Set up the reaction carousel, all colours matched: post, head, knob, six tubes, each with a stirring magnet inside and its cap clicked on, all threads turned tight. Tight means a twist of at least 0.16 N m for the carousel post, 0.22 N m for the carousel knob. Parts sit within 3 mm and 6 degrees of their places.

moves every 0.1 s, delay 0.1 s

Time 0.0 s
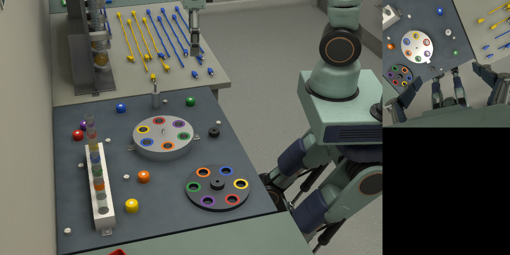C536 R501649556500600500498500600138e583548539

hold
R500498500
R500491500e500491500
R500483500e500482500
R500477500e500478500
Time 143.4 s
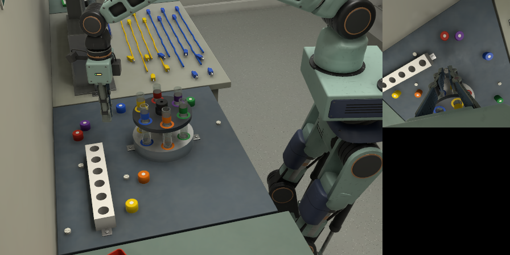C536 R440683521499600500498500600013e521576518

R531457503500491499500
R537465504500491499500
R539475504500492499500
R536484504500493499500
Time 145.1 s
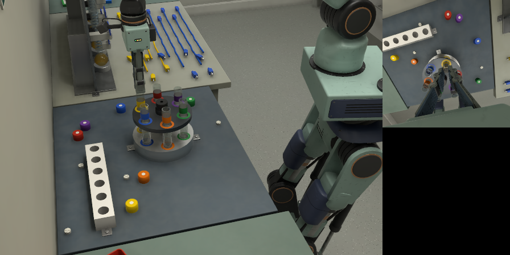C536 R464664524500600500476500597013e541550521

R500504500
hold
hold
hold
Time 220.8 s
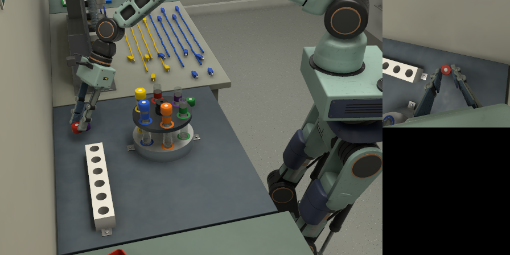C536 R418695528463586466433500574029e518589559

R521451504500504499500
R529453504500504500500
R536458504500504500500
R542466506500504499500
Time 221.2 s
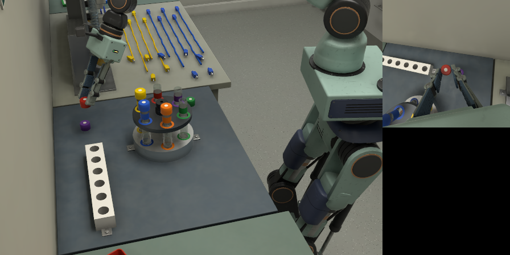C536 R428674530460586469438499578029e528568559

R547471507500504499500
R550477507500504499500
R552481507500505499500
R552484507500504499500
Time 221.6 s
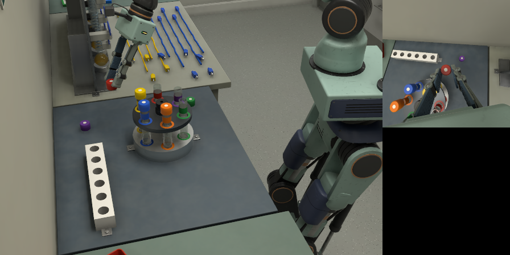C536 R448661532458586472444499583029e546549560

R553487508500504499500
R552494508500504499500
R547501507500504499500
R531507504
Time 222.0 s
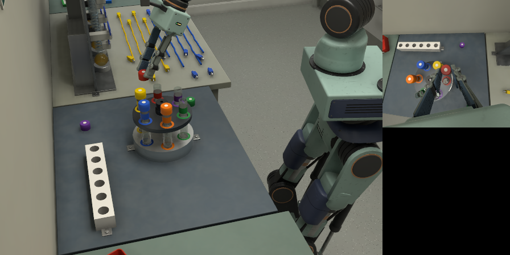C536 R471657536456586475450499586029e565537558

R513510502499501499500
R504509501
R501504500
hold
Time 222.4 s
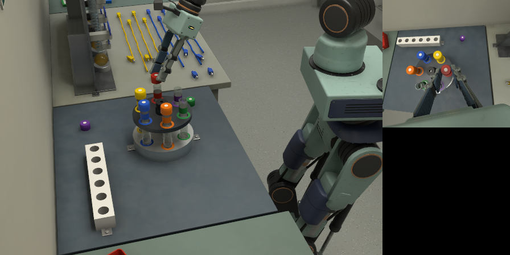C536 R477660537456587475451500587029e569536560

hold
hold
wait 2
R501505499
R501511498
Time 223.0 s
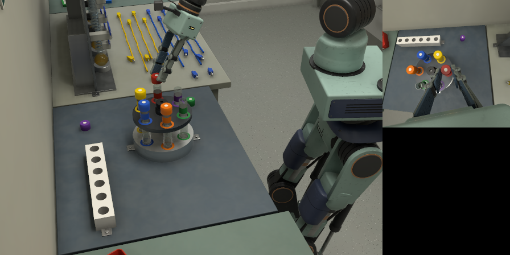C536 R477660536456587475451500587029e569536560

R502515499
R503516501
R504516502
R506516502
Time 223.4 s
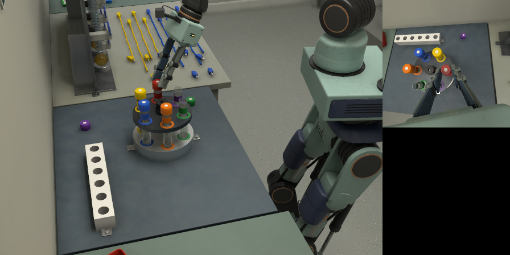C536 R477665536456586475451500587029e566538563

R505517501
hold
R505516501501501495500
hold
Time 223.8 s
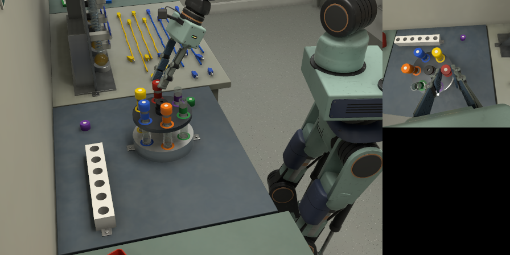C536 R478666536453585475451499587029e566539566

hold
R504510500
R502503500
R501497499
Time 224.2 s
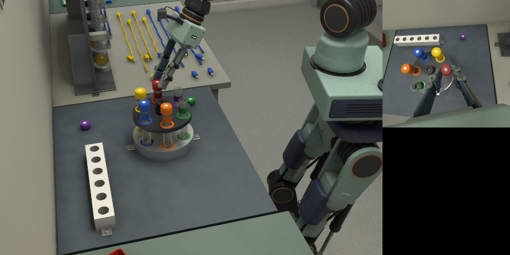C536 R478666536454585475451499587029e566539565

R500492499
R500492499
R500496500
hold
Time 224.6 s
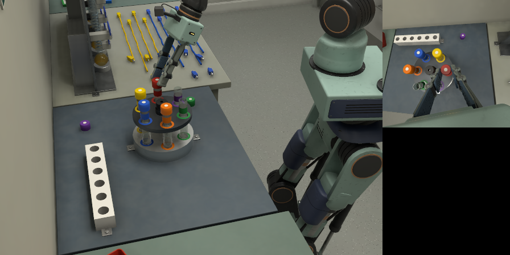C536 R477664536456587476452499587029e567537560

hold
hold
R500504499
R500507499
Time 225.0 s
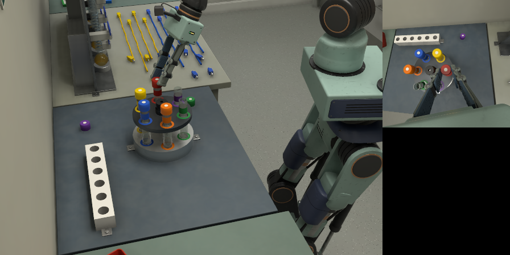C536 R477664536457587476452500587029e567537560

R500505500
hold
hold
R500500500499500500512
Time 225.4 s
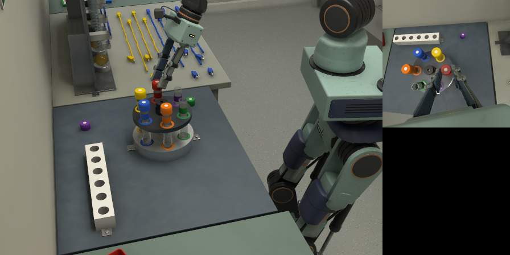C536 R477665536457587476452500587029e565538561

hold
hold
hold
hold
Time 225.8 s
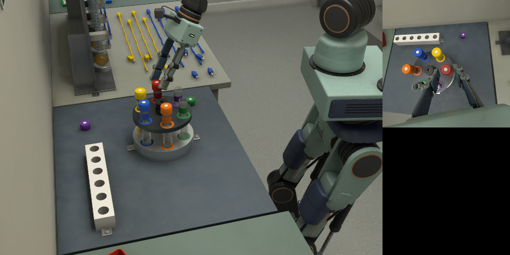C536 R477665536457587476452500587041e565538562

R500500500
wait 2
R500494500500500500506
R501489501501500499500
R505487508502501497500
R510489516503503495500
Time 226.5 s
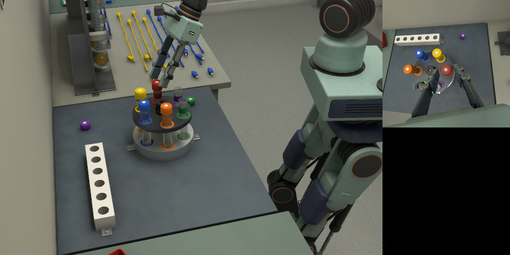C536 R477663536457587476452500588047e567537560

R516499527504505492500
R521511535505505490500
R523519538505506489500
R523523538505506489500
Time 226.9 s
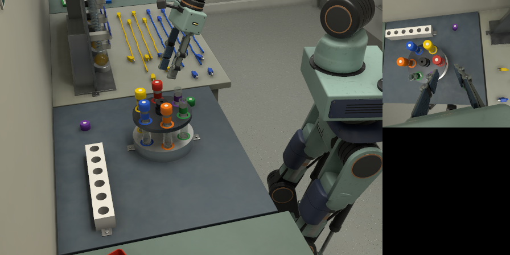C536 R484662547466593483457500590047e570534555

R522528536505506489500e482508500
R520532532505506489500
R517537527505506488500
R514540523504507488500
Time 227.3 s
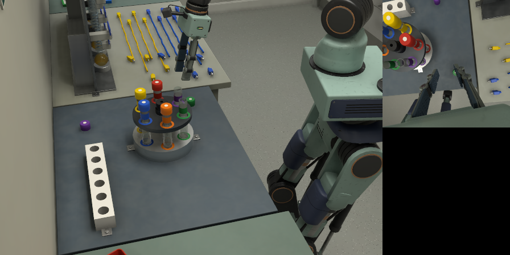C536 R494674562481598492465501594047e563538556

R509541515504506489500
R506538509504505491500
R503527504503503494500
R501515501502502496500
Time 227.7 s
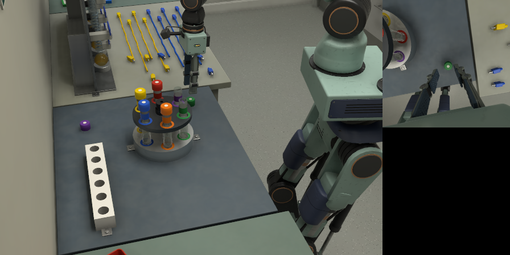C536 R499692570497600498474501596047e547547557

R500508500
hold
R500501501
hold
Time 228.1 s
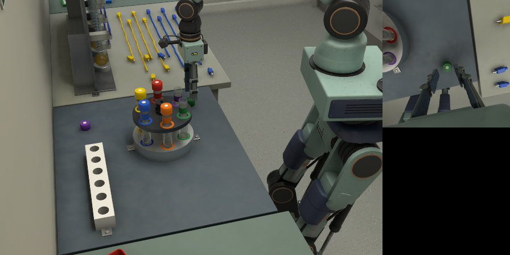C536 R499697570501600500475500597047e543551556

R500500500
hold
hold
R499503501
R498507501
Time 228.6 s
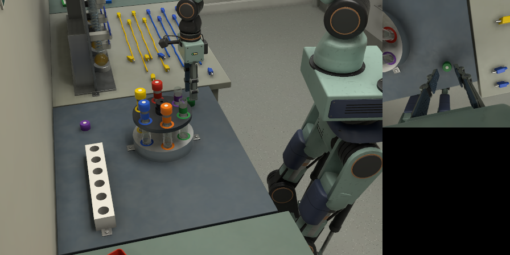C536 R499697570500600500475500597047e543551556

R498512502
R499514501
R500512501
R500509500
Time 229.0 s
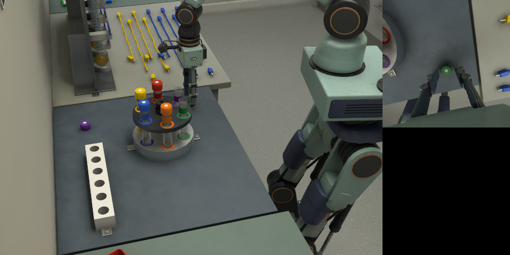C536 R498702571501600500475500597047e540554557

R500505500
hold
hold
R501500500500500500460
R500500500500500500460
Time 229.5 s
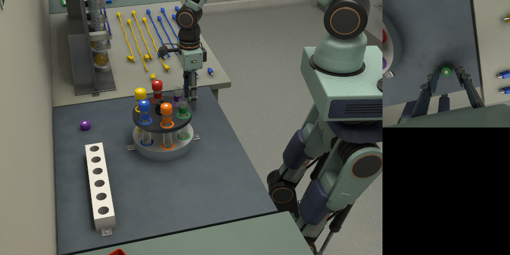C536 R498704571500600500475500597047e538556558

R500500500500500500460
R500500500500500500460
hold
hold
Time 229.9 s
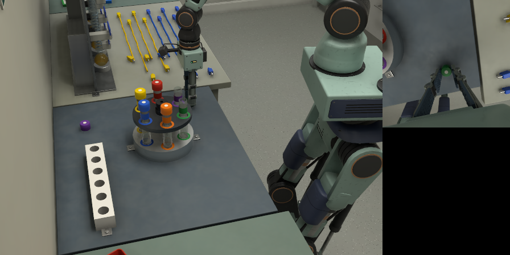C536 R499704571500600500475500597029e538556558

hold
hold
R500493500
R500484499
R500471498
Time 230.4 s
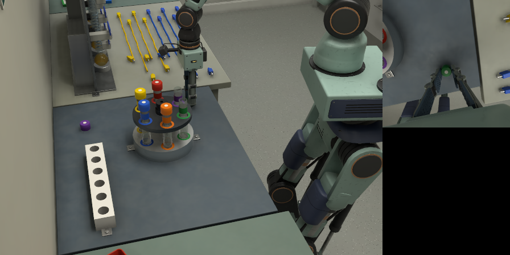C536 R498703571500600500475500597029e539555558

R500460495
R500452490
R499450485
R498452477
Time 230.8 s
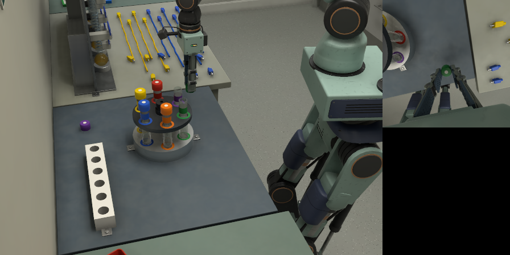C536 R498686569500600500475500597029e549545553

R498456470
R498463463
R496469457
R496477453
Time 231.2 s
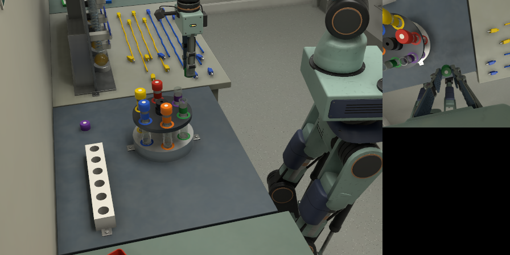C536 R497667556500600500475500597029e561536544

R496482450
R496486448
R495490449
R495494450
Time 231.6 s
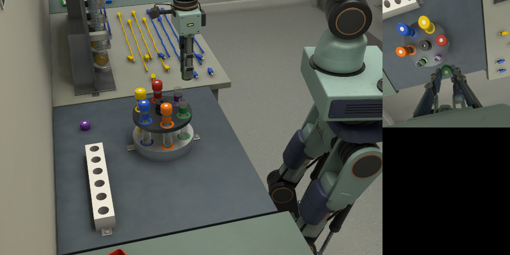C536 R495658535500600500475500597029e565534537

R496499455
R497503470
R499507485
R500506495
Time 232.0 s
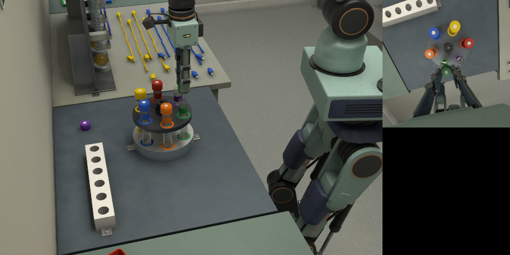C536 R494657516500600501475499597029e563534531

R500503498
hold
hold
hold
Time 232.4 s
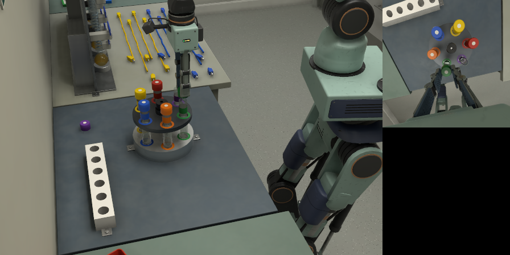C536 R493659515500600500475500597029e562535531

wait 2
R499505501
R499509502
R500511502500500499500
R500512501
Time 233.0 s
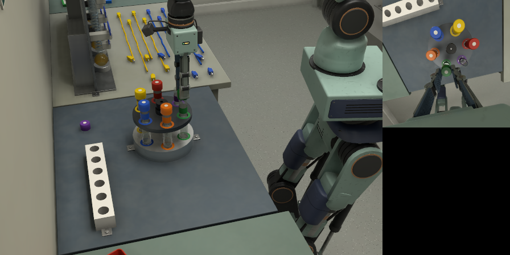C536 R493661515500600500475500597029e561536531

R500513500
R502514500
R503513500
R503514501
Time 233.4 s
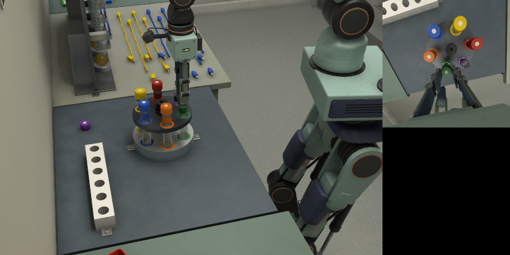C536 R493666515500600500475500597029e558537531

R502515501
hold
hold
R501509500
R501504500
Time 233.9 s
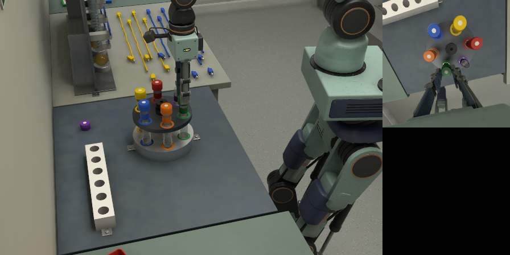C536 R493666515500600500475500597029e558537531

R500498500
R500493500
R499492500
hold
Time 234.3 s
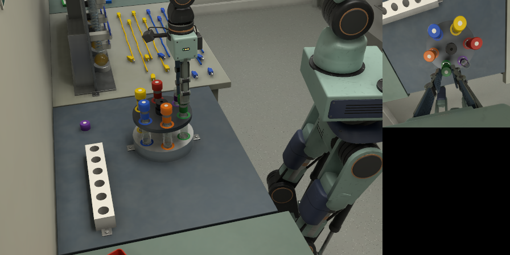C536 R493664515501600500475500597029e559537531

hold
hold
hold
R500503500
R500505500
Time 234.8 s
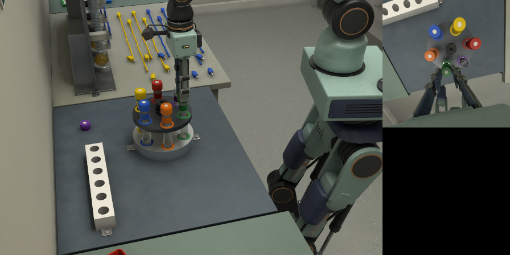C536 R493663515501600500475500597029e559537531

R500504500
hold
hold
R500500500500500500513
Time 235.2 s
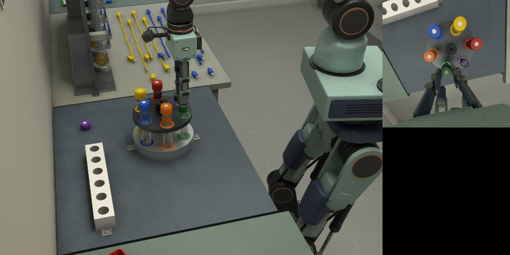C536 R493665515501600500475500597029e558537531

hold
hold
hold
hold
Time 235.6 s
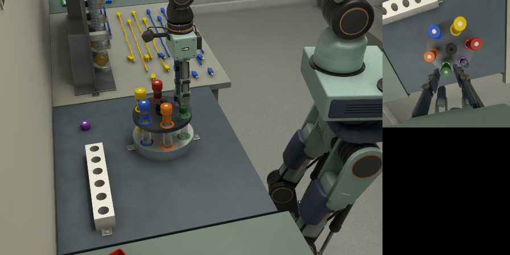C536 R493665515501600500475500597042e558537531

hold
R500495500500500500505
R497488501500500501500
R485483505499500502500
R471483509499500503500
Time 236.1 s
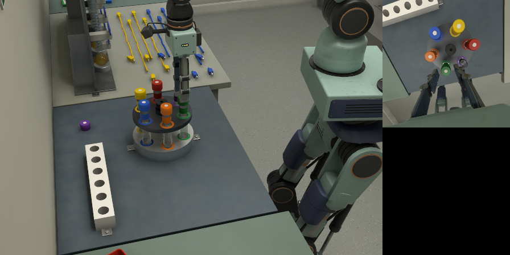C536 R492661516500600500475500597047e559536531

R458488513499500503500
R452495515499500503500
R450500515499500504500
R451502515499500504500
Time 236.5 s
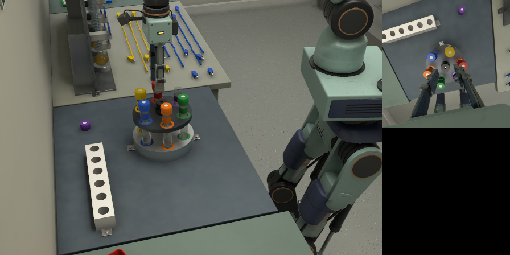C536 R474657522496600498475501597047e553540533

R452504515499500505500
R451506516499501505500
R451509515499501505500
R452512515500500505500
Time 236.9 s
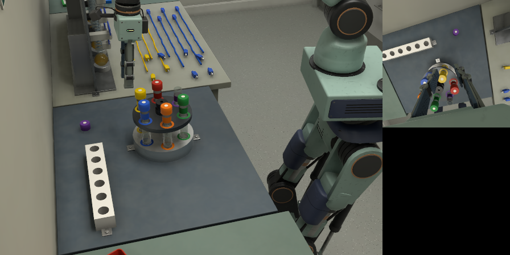C536 R453659528490599497476501597047e540549536

R453517515500500505500
R455522514499500505500
R458529512499500505500
R463534511499500505500
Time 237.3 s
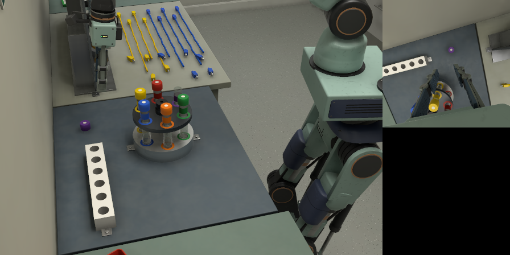C536 R433667535485599496476501597047e528563539

R470540509499500505500
R477544507499500505500
R485545504499500505500
R491542502499500504500
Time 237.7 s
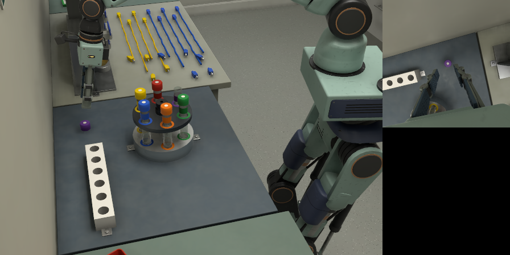C536 R421685539479598494475501597047e518580542

R496529500500500503500
R498517500
R500508500500500502500
R500504500
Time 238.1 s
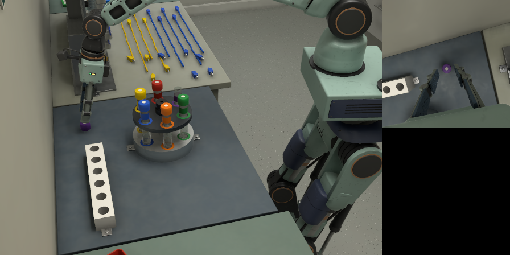C536 R419696539476597494475500597047e515588543

hold
hold
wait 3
R500503500
R500507499
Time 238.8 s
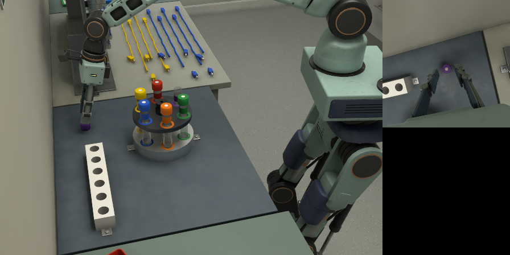C536 R419697539475597494475500597047e515588543

R500512499
R499514500
R499512500
R500508500
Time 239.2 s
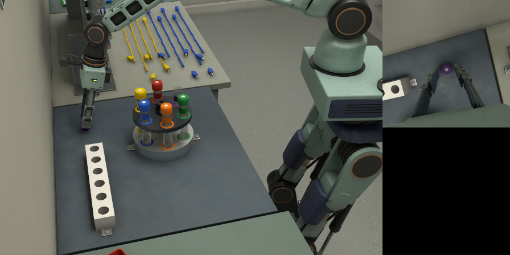C536 R419701539475597494475500597047e514591543

R500504500
hold
hold
R500500500500500500460
